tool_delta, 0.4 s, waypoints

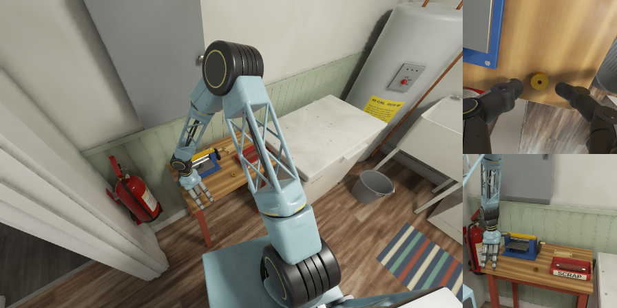R -212 871 508, 1 100 1, 72 0 -69, 42, tips 0 -34 176, 30 125 157, 0 31 178, -30 122 159. Camera 917, 0 75 67, 100 0 0

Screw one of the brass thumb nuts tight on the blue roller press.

R500501520500500500501t500500500i500500500m500501500r500503497
